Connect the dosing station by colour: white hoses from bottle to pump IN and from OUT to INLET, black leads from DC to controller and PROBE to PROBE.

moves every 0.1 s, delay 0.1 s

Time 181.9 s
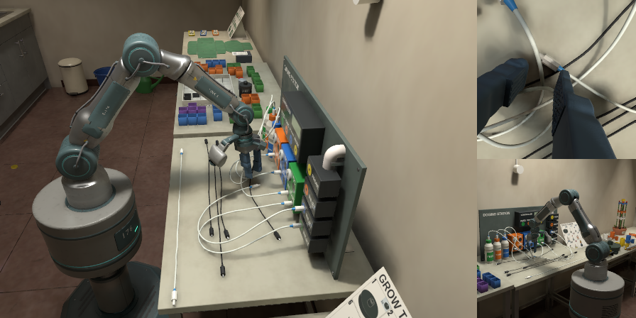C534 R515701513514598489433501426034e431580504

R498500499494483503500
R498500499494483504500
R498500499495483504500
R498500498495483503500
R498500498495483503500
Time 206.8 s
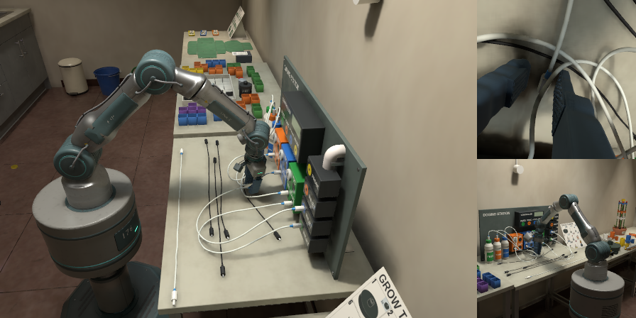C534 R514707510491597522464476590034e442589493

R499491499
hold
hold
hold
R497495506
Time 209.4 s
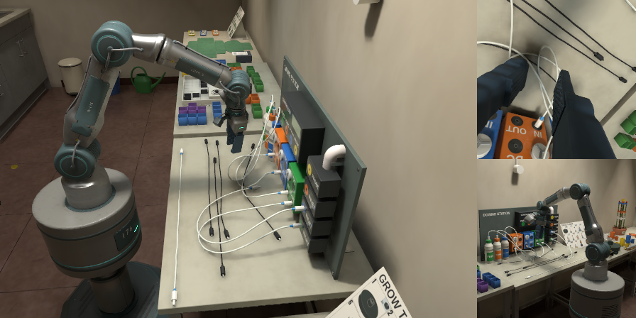C534 R498668519491597522464476590034e416570495

hold
hold
R499498499
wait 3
R505501495500499500500
R513505491500498500500
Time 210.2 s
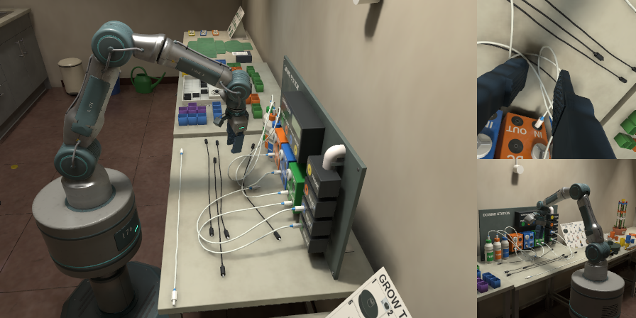C534 R498668519491597522464476590034e416570495

R519514488501497500500
R521522486501496500500
R521530485500495499500
R521536487499495499500
R518539489500495499500
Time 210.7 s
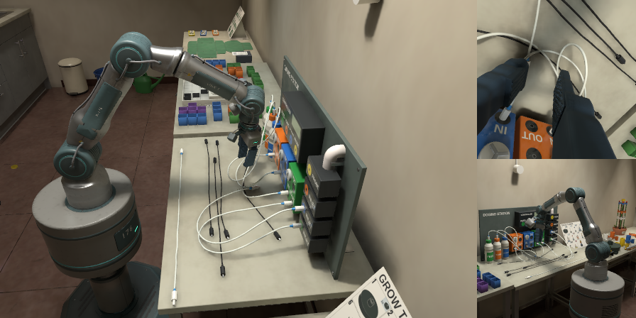C534 R509680512489597522457476587034e428577493

R514539491500495499500
R508535495
R503531499
R500524500500500500500
R498517500
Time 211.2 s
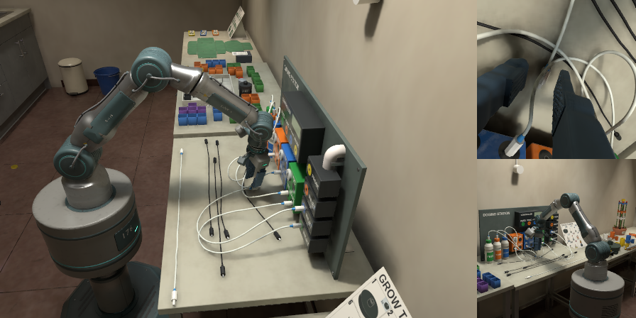C534 R515702509488597521452475584034e441588492

R498508500
hold
R499498500
hold
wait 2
R496494505
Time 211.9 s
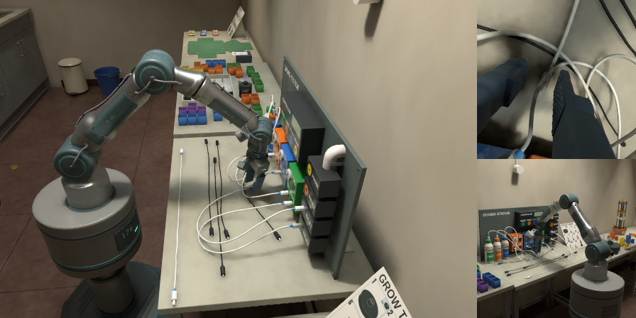C534 R515704509488597521452476584034e442589493

R492489511
R488486515
R487485516
R489486515
R492489512
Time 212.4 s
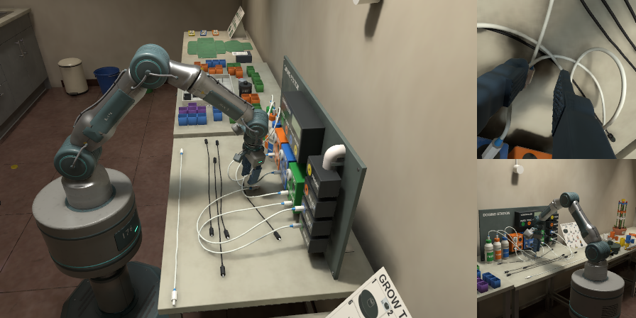C534 R511699515488597521452476585034e438585495

R495494506
hold
hold
hold
R495488499
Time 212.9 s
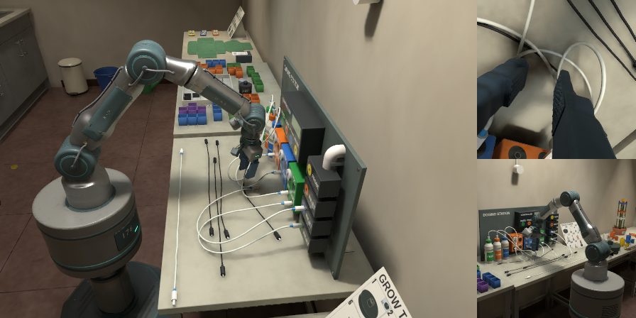C534 R509697519488597521452476585034e436583497

R489477498
R484466497
R482461496
R481459496
R481460497
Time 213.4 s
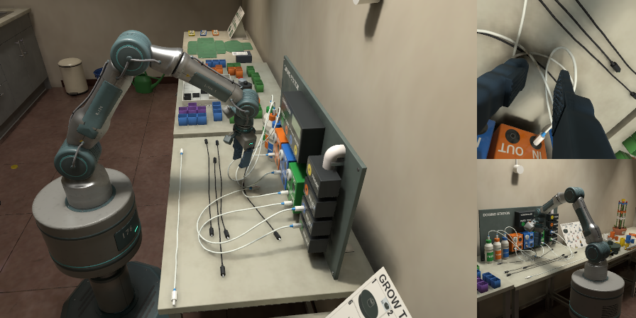C534 R501679518488597521452476585034e423574495

R484467498
R489476498
R494487499
hold
hold
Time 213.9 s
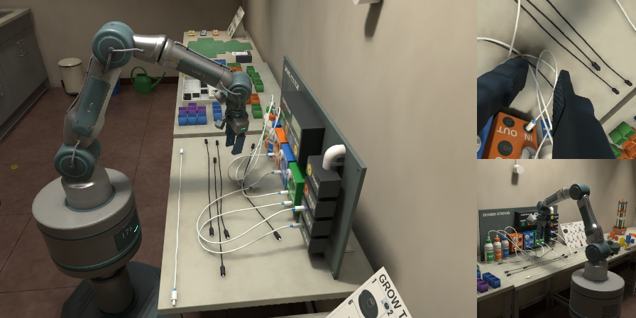C534 R497669517488597521452476585034e416570495

hold
R506501496
R514505492
R520514489
R522521488
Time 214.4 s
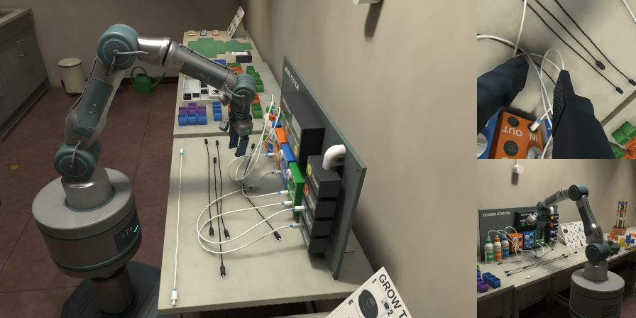C534 R501671515488597521452476584034e419572494

R523529488
R522535489500500499500
R519538491
R515538492
R509535496
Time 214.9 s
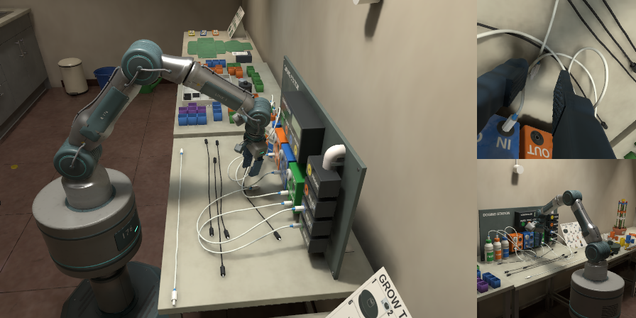C534 R513690509487597521452475584034e434582493

R504530499
R500523501
R498517501
R498509500
hold
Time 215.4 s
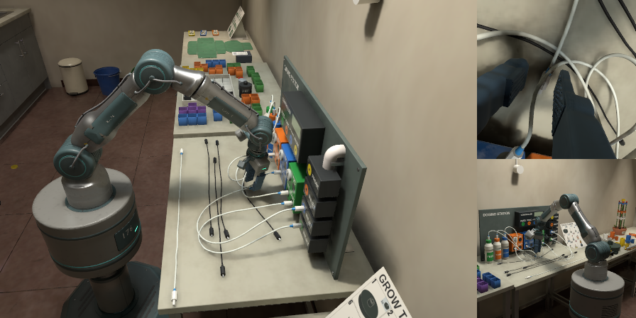C534 R515704509488597521452476584034e442589493

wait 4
R500498500
hold
hold
hold
R495494505
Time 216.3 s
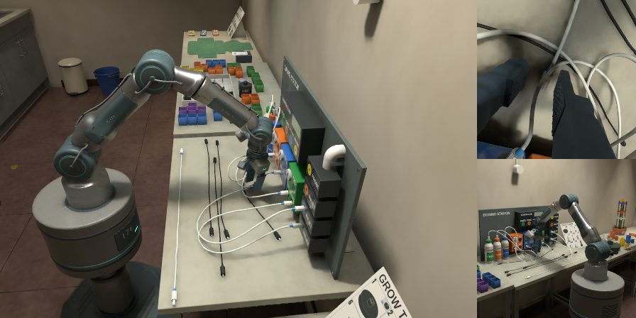C534 R515704509488597521452476584034e442589493

R491490511
R489486516
R488485517
R489486515
R491489511
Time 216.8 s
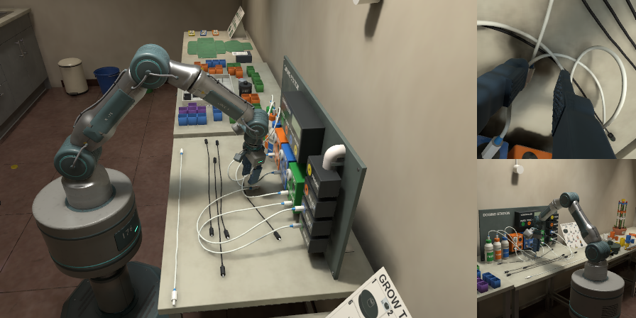C534 R511698517488597521452476584034e437584496

R495494506
hold
R499499499
hold
hold
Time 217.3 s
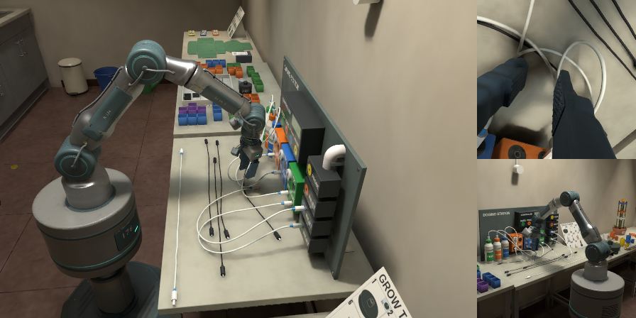C534 R509697519488597521452476584034e436584497

hold
R494489499
R489477498
R484466497
R482460497
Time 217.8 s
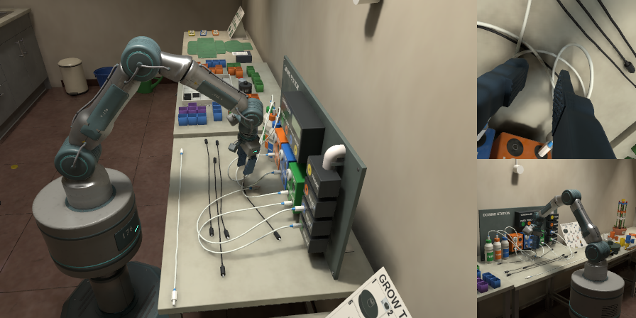C534 R506688518489597521452476584034e430579496

R481458497
R482460497
R484468497
R488477498
R494487499
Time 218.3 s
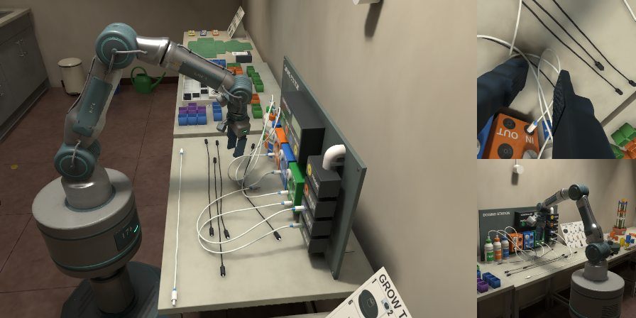C534 R498671517489597521452476585034e418571495

hold
hold
hold
R499509494
R500520489501501500500
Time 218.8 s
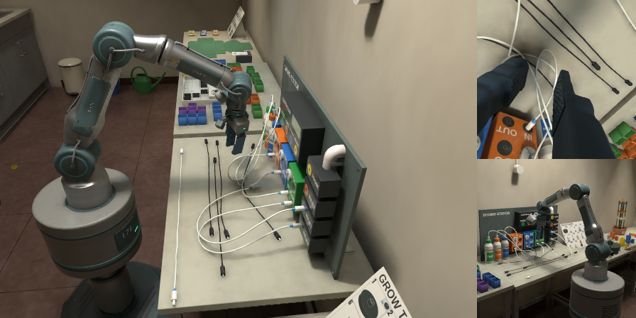C534 R497669517488597521452476584034e416570495

R502529485501502501500
R502533483501502501500
R502536482501502500500
R502535482501503500500
R502535482
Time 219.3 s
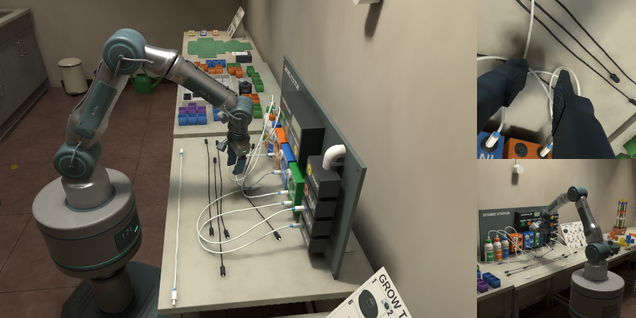C534 R498687509488596524455473585034e424574492

R502534483500502500500
R501529485500502500500
R501521488
R500510494500501499500
R500502498
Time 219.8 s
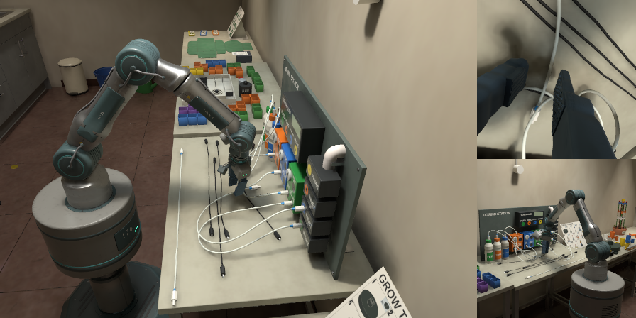C534 R499703501487596525458472587034e432580488

hold
hold
R498506501500500500484
R498513502
R498515503
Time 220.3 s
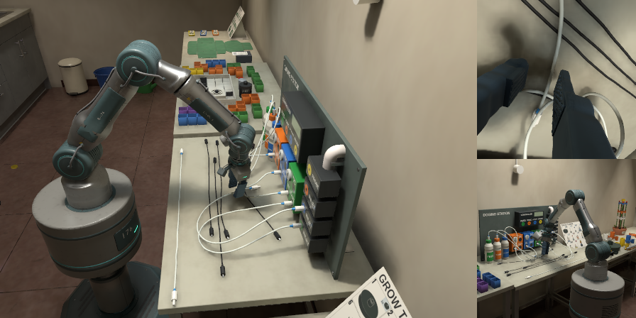C534 R499705501488596525459473587033e433581488

R498514503
R498511502
R498509502
R497508502
R498507501
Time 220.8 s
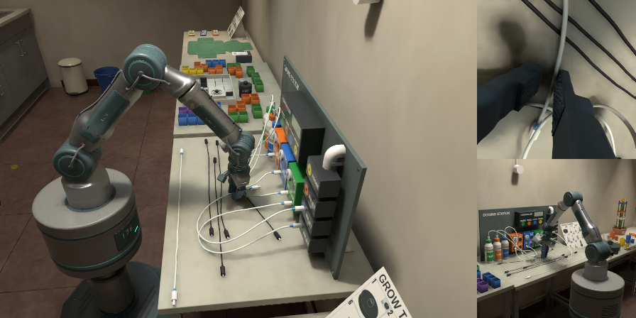C534 R499713503488596525459472587018e437584489

R499503500
R499500500
R499499500500500500482
hold
hold
hold
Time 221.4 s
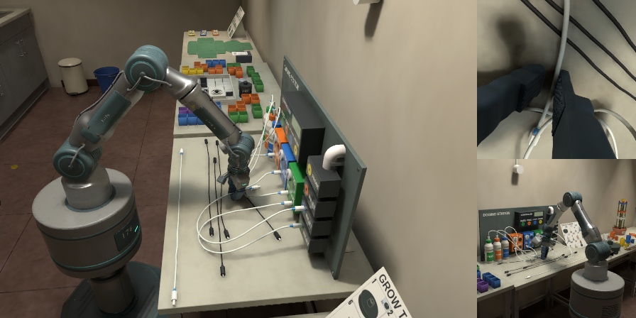C534 R498714503488596524459473587006e438585489

hold
hold
hold
hold
R498498499
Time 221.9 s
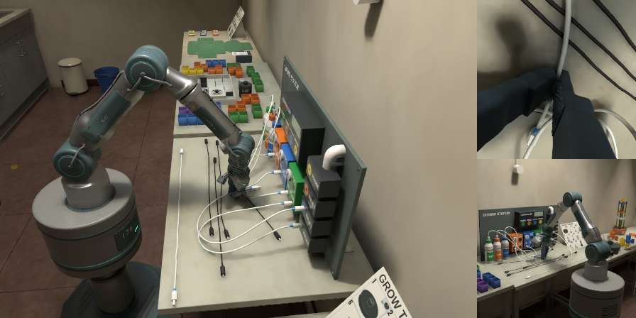C534 R498714503488596525459473587004e438585489

R491495496
R484492492
R478490489
R475491487
R473492486
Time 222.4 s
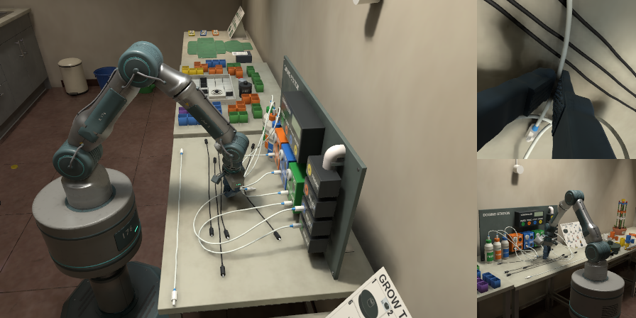C534 R491711500488596525459473587004e431580487

R473493486
R475493488
R480494489
R488497494
R495499498
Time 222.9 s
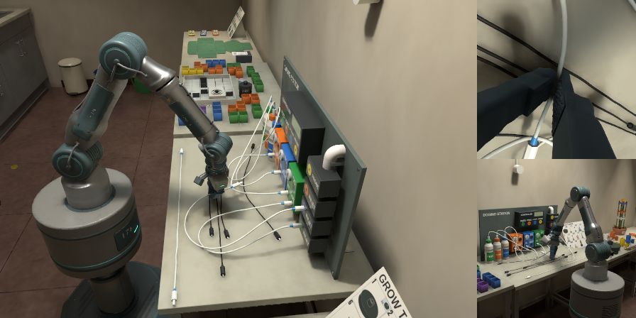C534 R479708494489596525459473587004e423574484

hold
hold
hold
hold
hold
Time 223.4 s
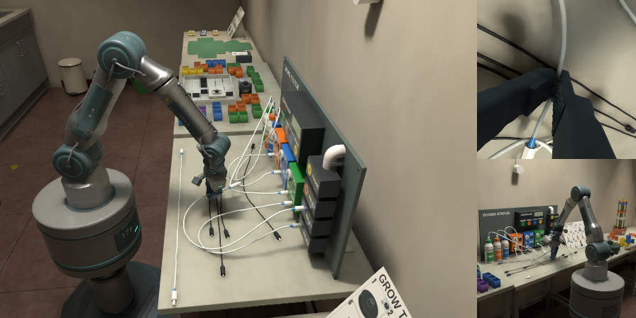C534 R479708494488596525459473587004e423574484

R498493499500494499500
R496487498500487499500
R495483498500484499500
R495482499500483500500
R493483501499482500500
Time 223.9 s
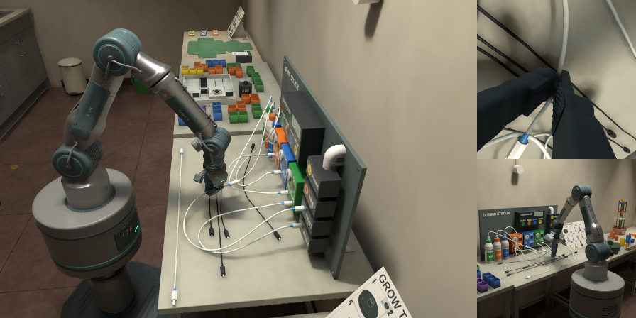C534 R477703493485596522443473578004e421573485

R492485504499482500500
R490489507500483500500
R489493509500483500500
R488497511500483500500
R487499512500483500500
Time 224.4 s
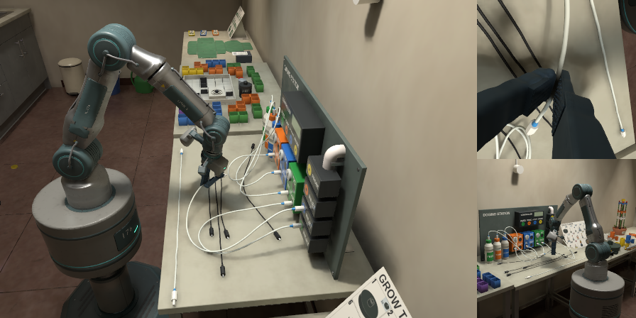C534 R472697498479597514418474552004e416570489

R487501513500482500500
R488501513500482500500
R488501512500483500500
R488502511500483501500
R488502512500483501500
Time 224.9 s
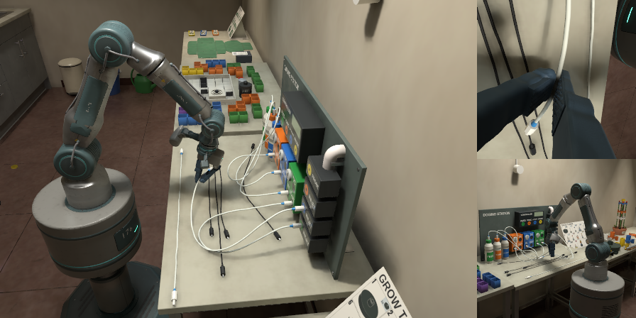C534 R467698504475597507407474525004e415569493

R489503512500483501500
R489504511500483501500
R490506510500485501500
R492508509500490500500
R494509508500495500500
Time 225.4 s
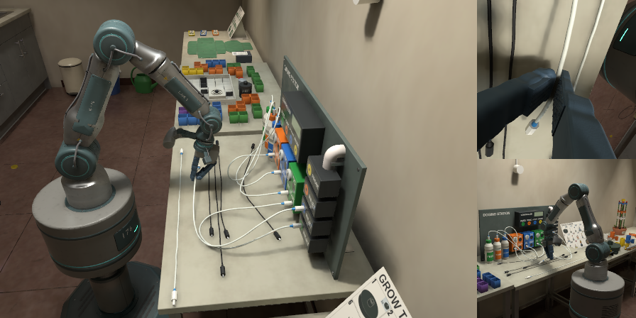C534 R462702511472596499404472496004e415570498

R495510507500498500500
R496512506
R497514505
R498515505
R498515504
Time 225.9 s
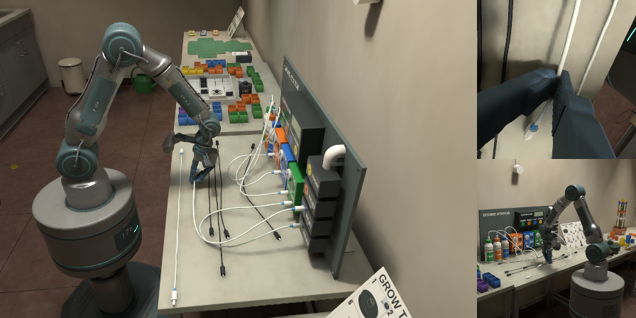C534 R460710515472596497404472493004e420573502

R499513503501500500516
R499507502
hold
hold
hold
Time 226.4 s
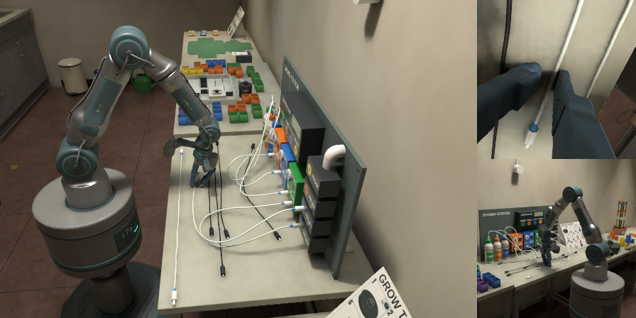C534 R460714516472596498404472493020e423575503

hold
R499497499
R501490499
R503482501500500500514
R503478507
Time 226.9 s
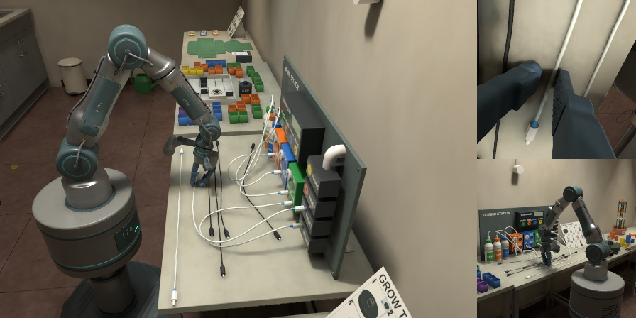C534 R461711516472596498404472493020e422574503

R501479514
R498485524500500501500
R496493531
R495497530500500501500
R495498523500500502500
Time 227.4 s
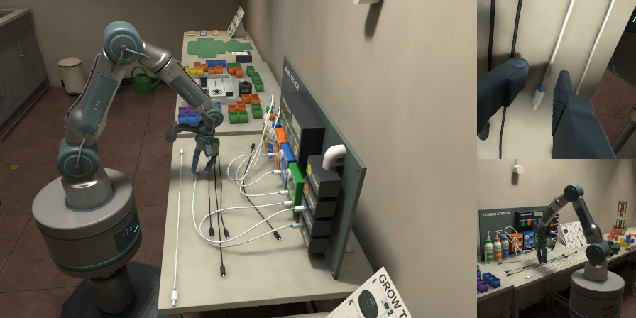C534 R461704528471596498404471493034e418572506

R497498512
hold
hold
hold
R498508500500503498484
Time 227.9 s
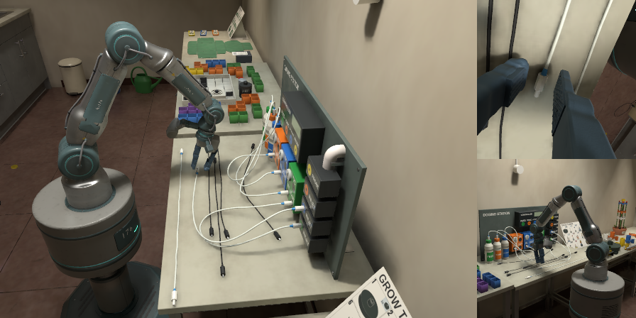C534 R460704532470595498405470493034e418573509

R498517501500505497500
R497519500501505497500
R497515500501503498500
R496512499
R496510500
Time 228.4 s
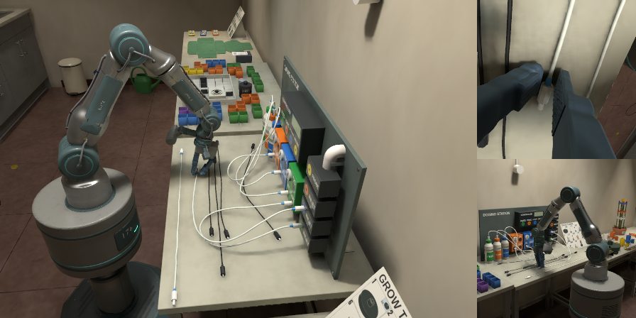C534 R460712533473596500404473499018e421575510

R498506500
R499503499
R499502499500500500491
R499502499500500500491
R499502499500500500492
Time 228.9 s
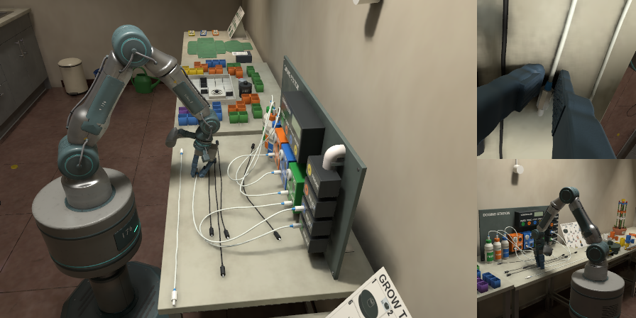C534 R459714533473596500404473499013e422576511

R499502499500500500494
R499502499500500500494
R499502499500500500494
R499500499
R499492499
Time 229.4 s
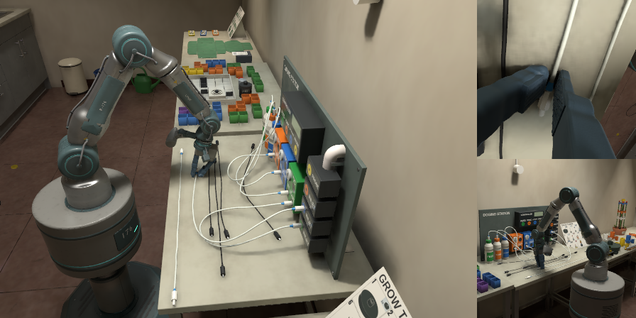C534 R459714533473596500404473499012e423576511

R499483499
R498478499
R498480500
R499488500
hold
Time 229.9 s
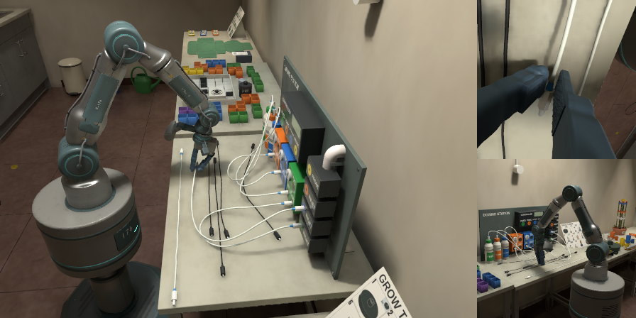C534 R459706533473596500404473499012e417573509

hold
R499499499
R499499500
R499502504
R498506509
R498511510
